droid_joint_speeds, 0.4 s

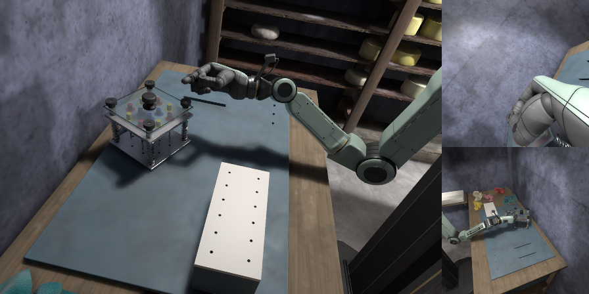R joints 13 4 115 35 -38 64, 705 -13 1103, 71 70 0, 70 -71 -8, 0, tips 32 53 101, 23 59 150, 8 52 91, -14 48 85. Torso joints 646. Base. Camera 547 664 1493, 5 -75 -66, -98 -17 12

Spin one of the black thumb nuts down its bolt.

[0.04, 0.18, -0.06, -0.01, -0.29, -0.38, 1.00, -0.004, -0.007, -0.002, -0.001, 0.000, -0.002, 0.000, 0.000, 0.000, 0.000, 0.001, -0.006, 0.000, 0.000, 0.000, 0.000]
